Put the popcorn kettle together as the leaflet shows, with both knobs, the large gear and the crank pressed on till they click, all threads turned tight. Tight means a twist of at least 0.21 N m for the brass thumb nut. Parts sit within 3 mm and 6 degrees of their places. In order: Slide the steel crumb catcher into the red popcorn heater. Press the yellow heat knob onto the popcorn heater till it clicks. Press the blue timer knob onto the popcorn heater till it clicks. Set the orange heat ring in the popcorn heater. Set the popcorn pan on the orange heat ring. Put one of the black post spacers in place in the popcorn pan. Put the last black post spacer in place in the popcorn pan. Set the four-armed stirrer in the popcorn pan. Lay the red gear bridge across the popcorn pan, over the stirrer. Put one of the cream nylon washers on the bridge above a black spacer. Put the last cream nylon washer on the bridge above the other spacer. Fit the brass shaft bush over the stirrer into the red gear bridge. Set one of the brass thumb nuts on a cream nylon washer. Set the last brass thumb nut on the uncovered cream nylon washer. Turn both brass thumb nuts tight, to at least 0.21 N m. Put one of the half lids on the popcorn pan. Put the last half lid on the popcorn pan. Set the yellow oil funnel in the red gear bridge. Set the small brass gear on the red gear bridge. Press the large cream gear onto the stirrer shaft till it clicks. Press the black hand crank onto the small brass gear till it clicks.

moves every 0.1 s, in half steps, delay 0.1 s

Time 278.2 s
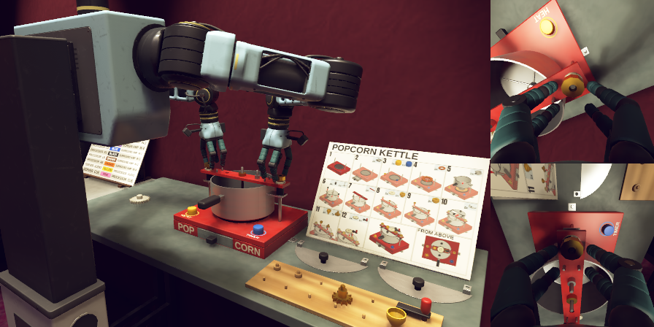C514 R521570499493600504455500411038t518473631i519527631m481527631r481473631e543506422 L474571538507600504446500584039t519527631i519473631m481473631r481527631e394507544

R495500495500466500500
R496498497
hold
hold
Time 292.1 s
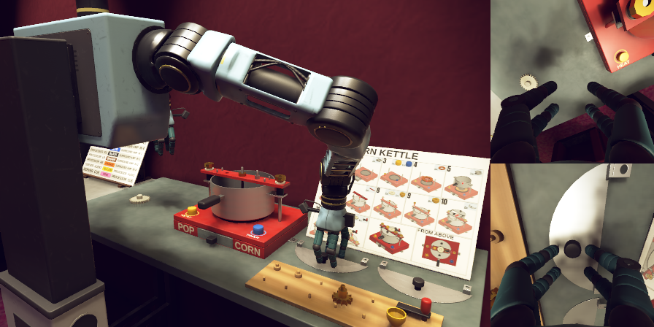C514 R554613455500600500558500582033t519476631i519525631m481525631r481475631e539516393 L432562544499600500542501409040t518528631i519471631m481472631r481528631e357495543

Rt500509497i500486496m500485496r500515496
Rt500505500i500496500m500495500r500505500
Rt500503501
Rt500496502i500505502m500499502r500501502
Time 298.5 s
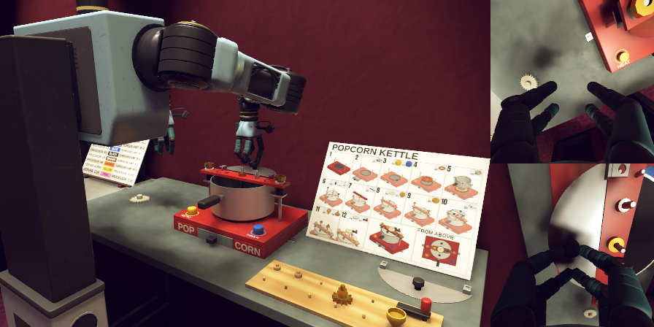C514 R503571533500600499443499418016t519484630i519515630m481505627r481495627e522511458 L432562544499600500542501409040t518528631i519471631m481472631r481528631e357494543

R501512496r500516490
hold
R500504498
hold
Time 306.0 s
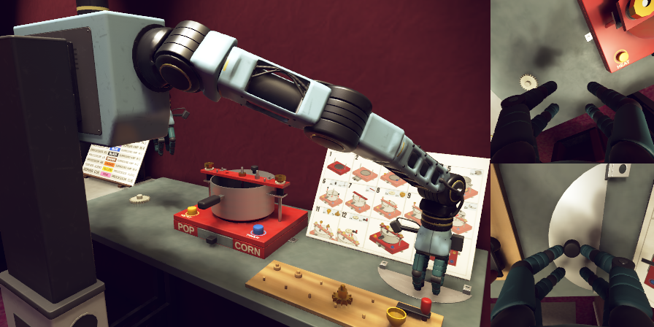C514 R601613425500600500560500580021t519481631i519518631m481519630r481481630e539519400 L432562544499600500542501409040t518528631i519471631m481472631r481528631e357494543

Rt500499500i500501500
Rt500504499i500493498m500496499r500504499
Rt500512495i500479492m500484493r500516493
Rt500521491i500469485m500473486r500527486
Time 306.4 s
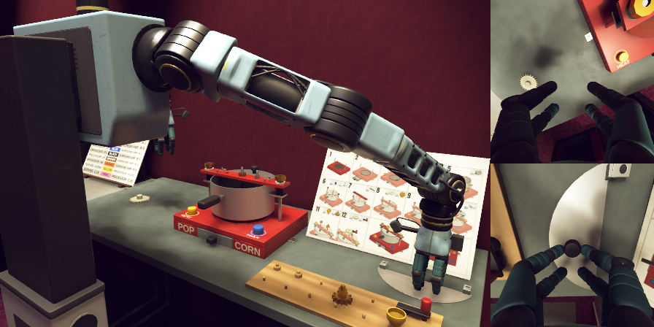C514 R601613425500600500560500580017t519483631i519517631m481513629r481488629e539519400 L432562544499600500542501409040t518528631i519471631m481472631r481528631e357494543

Rt500522489i500467482m500474485r500526485
R496486501t500521490i500469483m500483490r500517490
R491466503t500519492i500472486m500485492r500515492
R480444511t500518493i500473486m500487493r500513493
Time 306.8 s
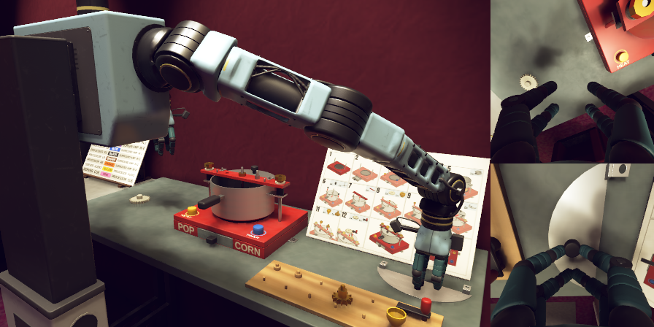C514 R601611425500600500560500580015t519485630i519516631m481505626r481495627e539518399 L432562544499600500542501409040t518528631i519471631m481472631r481528631e357494543

R462426524t500517493i500474487
R439416538t500516494i500474488m500488494r500512494
R416414553i500475489m500489495r500511495
R402414563t500515494i500476489m500490495r500510495
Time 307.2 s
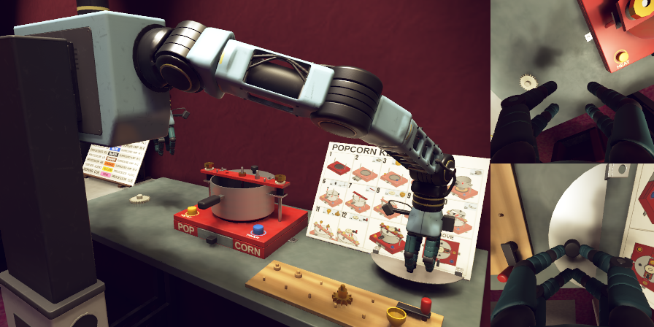C514 R594600430501600500560500580016t519484630i519516631m481506627r481495627e540509388 L432562544499600500542501409040t518528631i519471631m481472631r481528631e357494543

R393414569500498502500i500477489m500491495r500509495
R391416571t500513495i500478490m500492496r500508496
R391416573i500479491m500493497r500507497
R391416573t500512496i500480491r500506497
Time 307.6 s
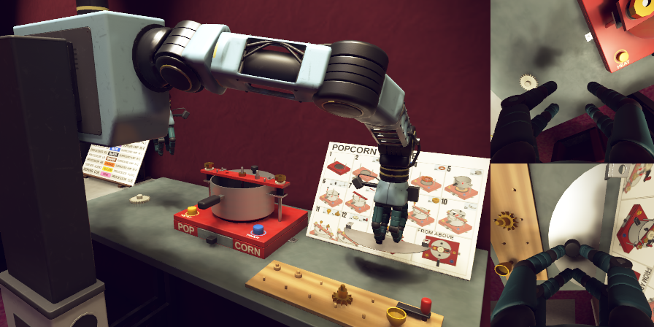C514 R578587441501600500559500581016t519484630i519517631m481506627r481494627e538502382 L432562544499600500542501409040t518528631i519471631m481472631r481528631e357494543

R391416573500500502500i500480492m500494497
R391414573i500481492r500506497
R392416573t500511496m500495497r500505497
R391416573i500482493m500496498r500504498
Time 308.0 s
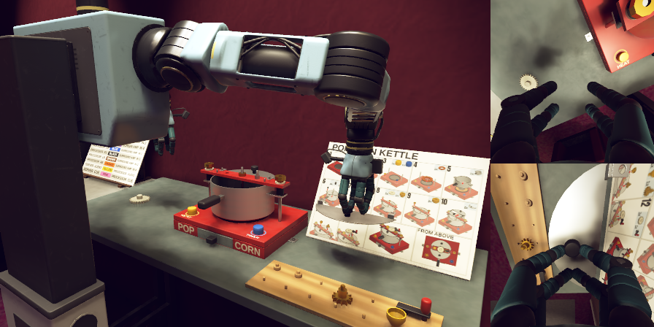C514 R560573453501600499559500581016t519484631i519517631m481506627r481494627e538499381 L432562544499600500542501409040t518528631i519471631m481472631r481528631e357494543

R391418573500498502500t500510496i500483493e514506535
R388426575
R384440578
R381456582
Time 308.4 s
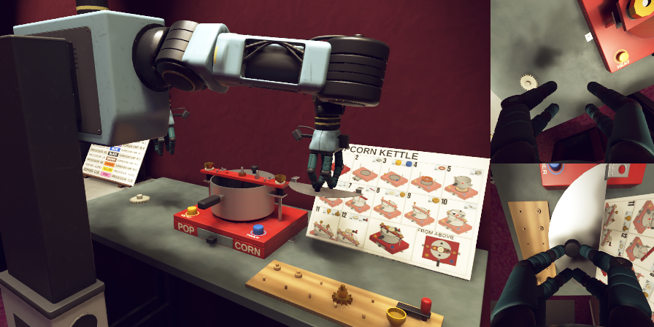C514 R545564463501600499559500581016t519484631i519517631m481506627r481494627e541501387 L432562544499600500542501409040t518528631i519471631m481472631r481528631e357494543

R377474583t500511496i500482492m500495498r500505498
R374486585i500481492
R372496584500498500500
R372498584e500544624
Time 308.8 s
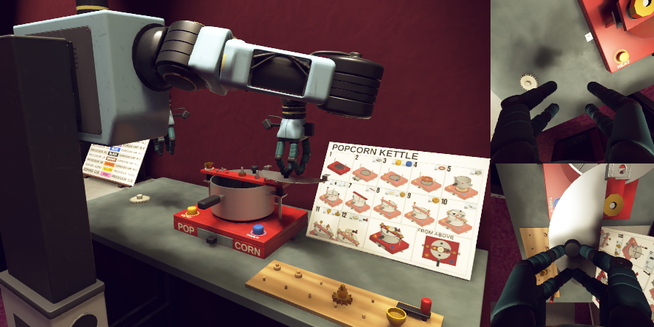C514 R527561476501600499558501581016t519484631i519517631m481506627r481494627e543508402 L432562544499600500542501409040t518528631i519471631m481472631r481528631e357494543

R372500584
R374502585
R375506583
R384516576
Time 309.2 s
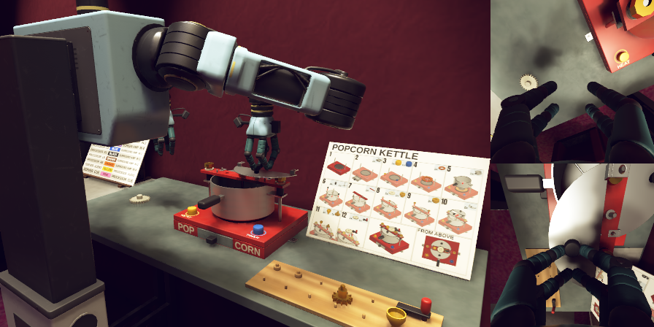C514 R507561489501600498558501582016t519484631i519517631m481506627r481494627e541514422 L432562544499600500542501409040t518528631i519471631m481472631r481528631e357494543

R400528564
R423538548
R448546530t500510497i500482493m500496498r500504498
R469540515
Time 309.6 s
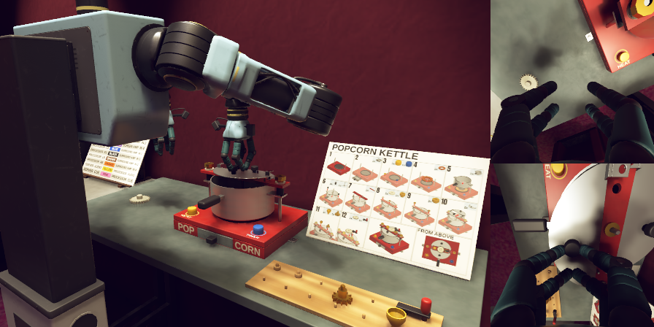C514 R494566498501600498558501582016t519484631i519517631m481507627r481494627e535519435 L432562544499600500542501409040t518528631i519471631m481472631r481528631e357494543

R487528506
hold
Ri500484494m500497499r500503499
Rt500509497
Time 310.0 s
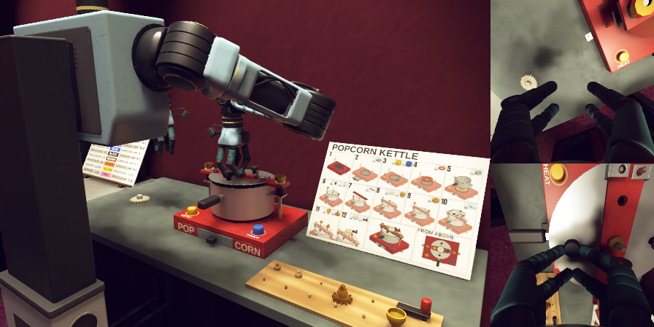C514 R492570499501600499558501582017t519484631i519517631m481507627r481494627e534521436 L432562544499600500542501409040t518528631i519471631m481472631r481528631e357494543

Ri500485494m500498499r500502499
hold
Rt500508497i500486494m500499499r500501499
Ri500486495m500499500
hold
Rt500509497i500485494m500497499r500503499
Ri500484494
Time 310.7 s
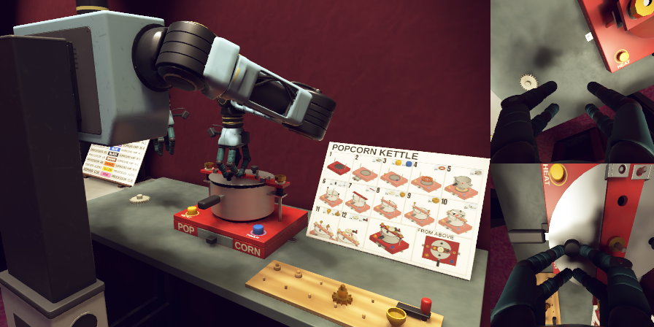C514 R492570499501600499558501582017t519484631i519517631m481507628r481493627e534521436 L432562544499600500542501409040t518528631i519471631m481472631r481528631e357494543

R498496498
R499494496502498498500
R499492496
R499490496505496497500
R499492496
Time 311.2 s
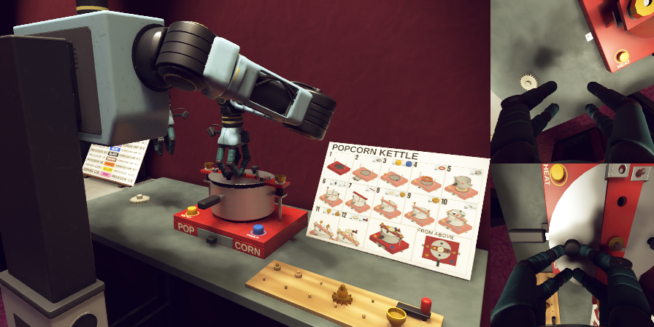C514 R492569499501600500557499582017t519484631i519517631m481507628r481494628e534521436 L432562544499600500542501409040t518528631i519471631m481472631r481528631e357494543

hold
hold
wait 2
R501500496500500498500
R501504496
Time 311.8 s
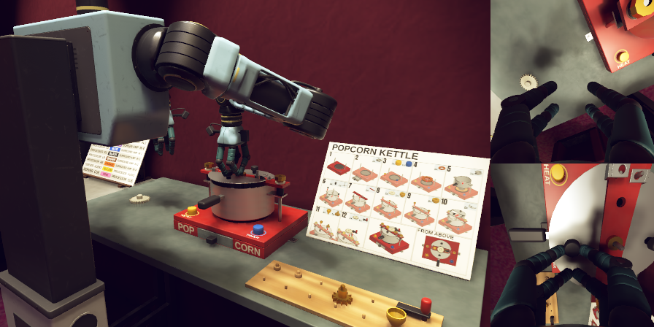C514 R492569499502600501556498583017t519484631i519517631m481507628r481494628e534521436 L432562544499600500542501409040t518528631i519471631m481472631r481528631e357494543

R501508496
R500512498
R500514498
R500514498502500500500
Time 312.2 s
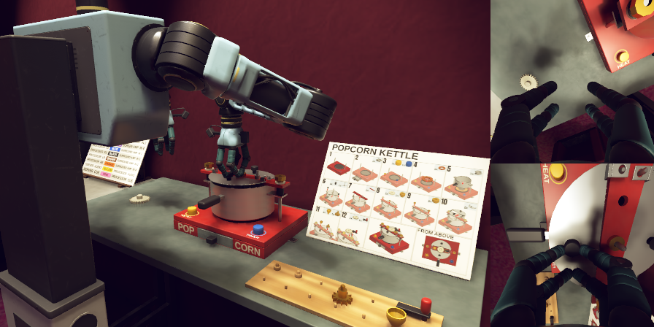C514 R492570499503600501556498583017t519484631i519517631m481507628r481494628e534521435 L432562544499600500542501409040t518528631i519471631m481472631r481528631e357494543

R498512498
R499508496
hold
hold
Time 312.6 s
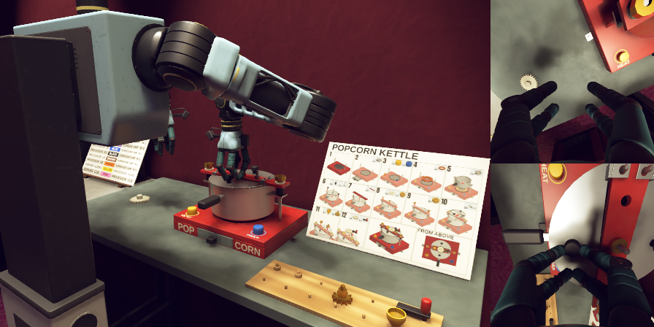C514 R492572499503600502556497583017t519484631i519517631m481507628r481494628e534522435 L432562544499600500542501409040t518528631i519471631m481472631r481528631e357494543

R500500498
hold
hold
hold
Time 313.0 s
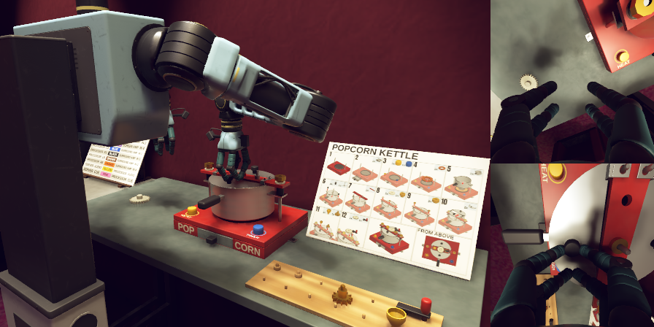C514 R492572499503600502556497583017t519484631i519517631m481507628r481494628e534522435 L432562544499600500542501409040t518528631i519471631m481472631r481528631e357494543

hold
R498500498
R498502498
hold
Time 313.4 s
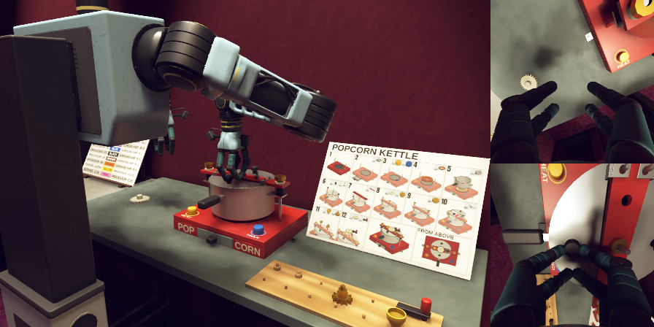C514 R492572499503600502556497583017t519484631i519517631m481507628r481494628e534522435 L432562544499600500542501409040t518528631i519471631m481472631r481528631e357494543

hold
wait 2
Rt500505499i500491497m500499500r500501500
Rt500501500i500498500m500499500r500501500
Rt500498500i500502500m500502500r500498500
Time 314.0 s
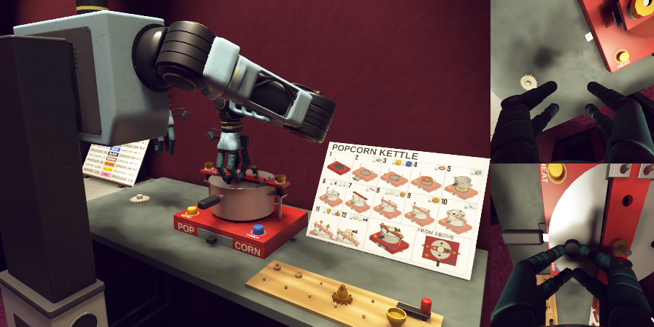C514 R492573499503600502556497583018t519483631i519517632m481507628r481493628e534522435 L432562544499600500542501409040t518528631i519471631m481472631r481528631e357494543

Rt500496500i500504500m500504500r500496500
Rt500492500i500507499m500510501r500489501
Rt500491500i500508499m500514502r500486502
Rt500495499i500505499m500513502r500487502
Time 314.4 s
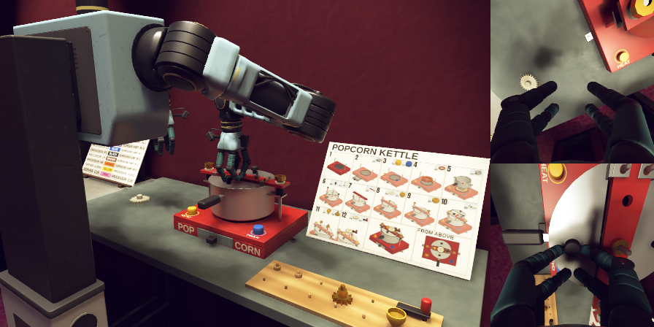C514 R492573499503600502556497583031t519476631i519523631m481515629r481485629e534522435 L432562544499600500542501409040t518528631i519471631m481472631r481528631e357494543

Rt500498500m500509502r500491502
R501496496t500496500i500505500m500510501r500490501
R503480492r500492501e506486501
R508462487
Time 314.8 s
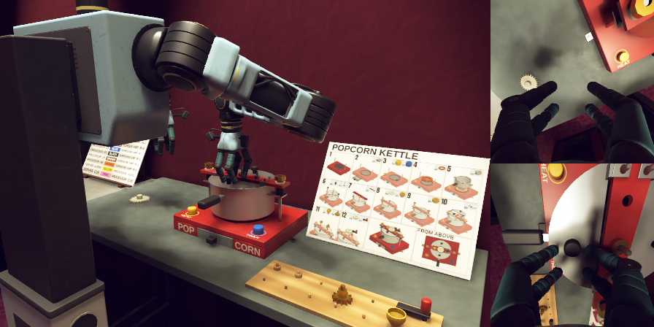C514 R492572499503600502556497583041t519472631i519528631m481527631r481473631e534522435 L432562544499600500542501409040t518528631i519471631m481472631r481528631e357494543

R516458474
R529466460
R545486437
R560504417
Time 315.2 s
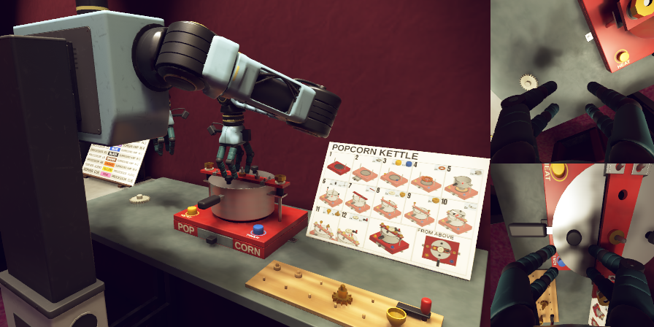C514 R495567495503600502556497583043t519470631i519530631m481529631r481471631e537519430 L432562544499600500542500409040t518528631i519471631m481472631r481528631e357494543

R574520397498500502500
R584526384
R587530379498502502500
R587532377
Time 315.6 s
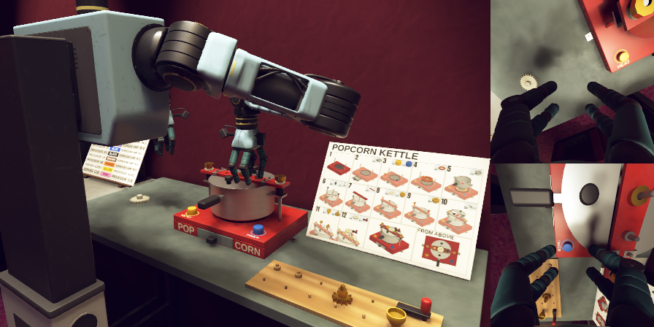C514 R506569481502600502556497583043t519470631i519530631m481529631r481471631e542515409 L432562544499600500542500409040t518528631i519471631m481472631r481528631e357494543

R587532377
R590532375
R590532375
R590532375
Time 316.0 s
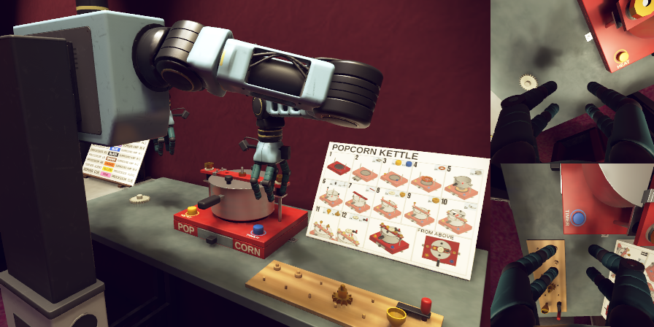C514 R522575460502600502557498582043t519470631i519530631m481529631r481471631e540504386 L432562544499600500542500409040t518528631i519471631m481472631r481528631e357494543

R589532377498500502500
R589530377
R589530377
R590530375498502500500e457436442
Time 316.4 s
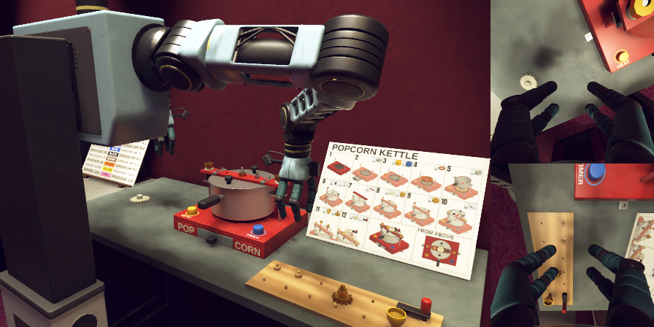C514 R534580443501600501557499582043t519470631i519530631m481529631r481471631e533491372 L432562544499600500542501409040t518528631i519471631m481472631r481528631e357494543

R590532375e461448455
R590532375e465460464
R590532375
R589530377
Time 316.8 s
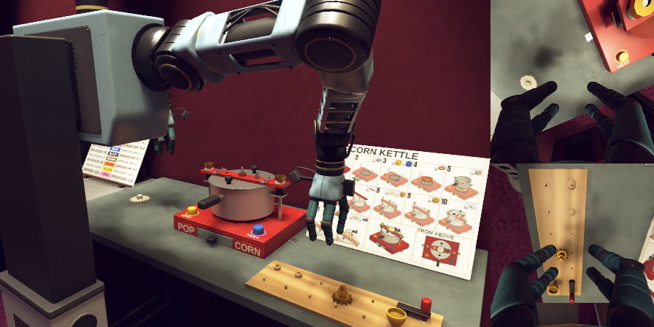C514 R548585425500600500557499582043t519470631i519530631m481529631r481471631e528484365 L432562544499600500542501409040t518528631i519471631m481472631r481528631e357494543

R589530377500502500500
R587530377
R585530380
R580528388
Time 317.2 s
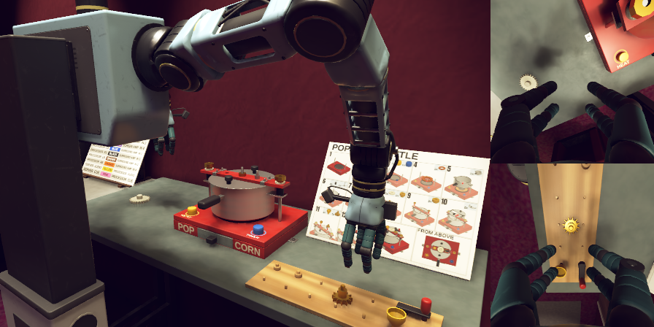C514 R564591404499600501558500582043t519470631i519530631m481529631r481471631e526482364 L432562544499600500542501409040t518528631i519471631m481472631r481528631e357494543

R568524406
R553518426
R533510451
R516504474
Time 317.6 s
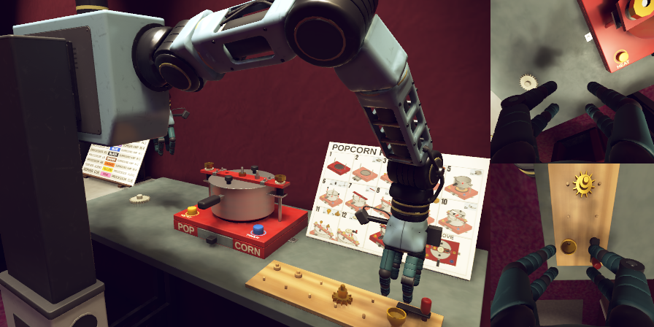C514 R573594392500600501558500582043t519470631i519530631m481529631r481471631e527484365 L432562544499600500542501409040t518528631i519471631m481472631r481528631e357494543

R504500488498500500500
hold
hold
R498498500
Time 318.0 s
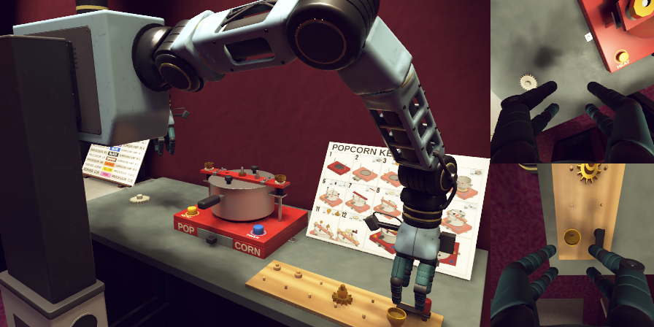C514 R574595390500600500558500582043t519470631i519530631m481529631r481471631e527484365 L432562544499600500542501409040t518528631i519471631m481472631r481528631e357494543

R498502500
R496516501
R494536501
R494554501500500498500
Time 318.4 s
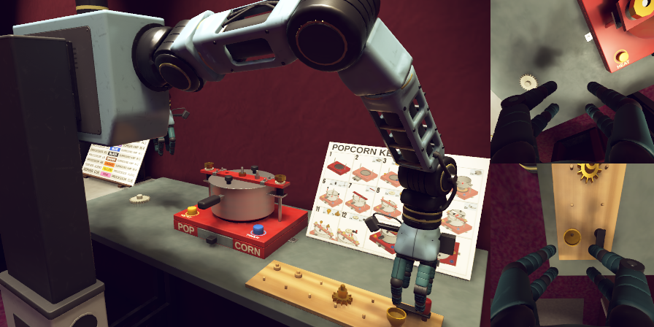C514 R574598390500600500558500582043t519470631i519530631m481529631r481471631e528485365 L432562544499600500542501409040t518528631i519471631m481472631r481528631e357494543

R496564501
R496560499
R496550499
R496532499
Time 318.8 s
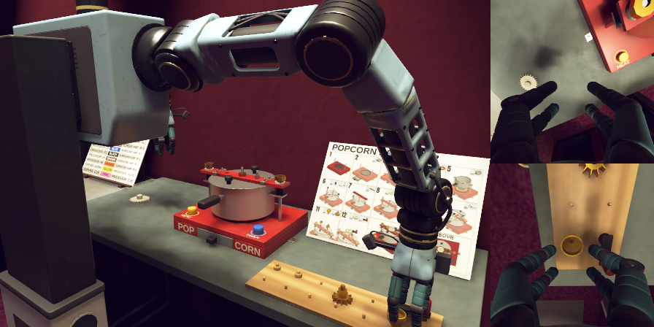C514 R574606390500600500558500582043t519470631i519530631m481529631r481471631e531491369 L432562544499600500542501409040t518528631i519471631m481472631r481528631e357494543

hold
hold
hold
hold
hold
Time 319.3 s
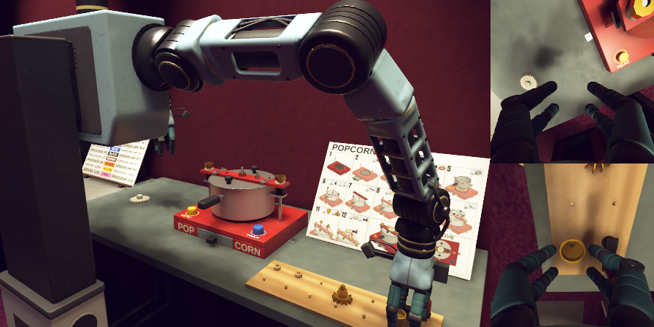C514 R574608390500600500558500582043t519470631i519530631m481529631r481471631e532492370 L432562544499600500542501409040t518528631i519471631m481472631r481528631e357494543

hold
R496498501
R495498503
hold
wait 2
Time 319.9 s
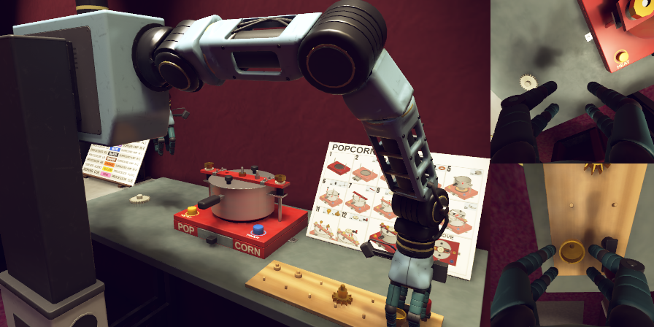C514 R573608390500600500558500582043t519470631i519530631m481529631r481471631e532492370 L432562544499600500542501409040t518528631i519471631m481472631r481528631e357494543

Rt500505500i500494500m500496500r500505500
R498498500500498500500i500490500
Rt500505500i500495500
Rt500505500i500495500m500496500r500505500
Rt500502500i500499500m500496500r500505500
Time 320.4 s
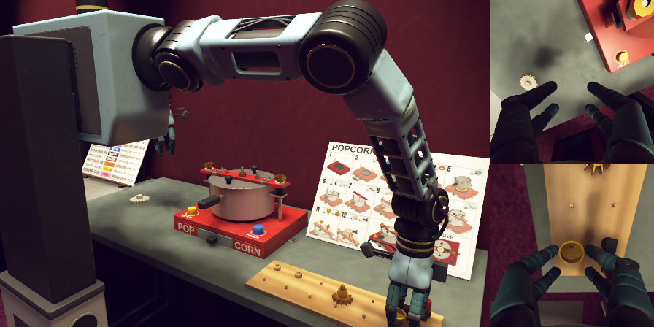C514 R574608390500600500557500582032t519475631i519524631m481526631r481475631e532492370 L432562544499600500542501409040t518528631i519471631m481472631r481528631e357494543

Rt500499500i500499500m500496500
Rt500499500m500496501
Rt500505499i500494499m500496500r500504499
Rt500510497i500488496m500492497r500509497
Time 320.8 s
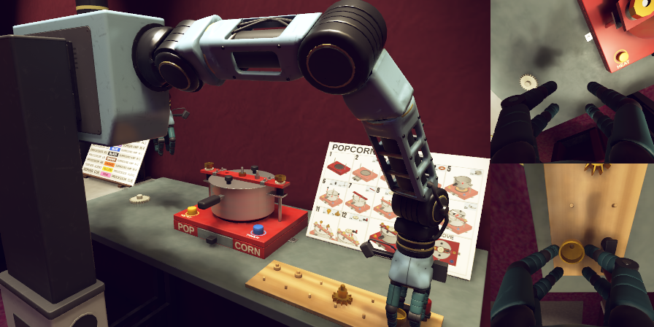C514 R574608390500600500557500582032t519476631i519523631m481521631r481480631e532492370 L432562544499600500542501409040t518528631i519471631m481472631r481528631e357494543

R498494500t500512497i500484495m500488496r500513496
R496476499t500510497i500484495m500490496
R495454503t500510498i500483495m500493498
R490436511
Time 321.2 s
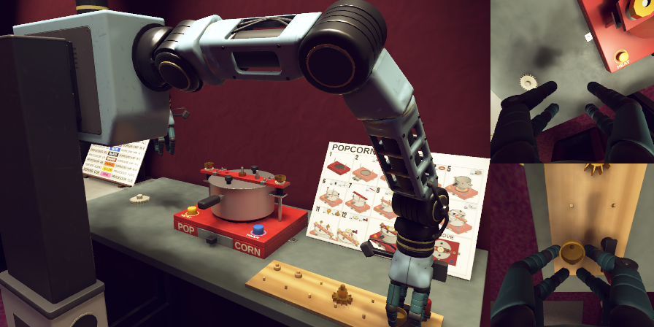C514 R574607390500600500557500582028t519478631i519522631m481511627r481491627e531490369 L432562544499600500542501409040t518528631i519471631m481472631r481528631e357494543

R482426523500502500500t500510497i500484495m500499500
R468430547t500509497i500486495m500501500r500499500
R454440571t500508498i500488497m500504501r500497501e481472483
R438450595t500507498i500490497m500505501r500495501e488484490
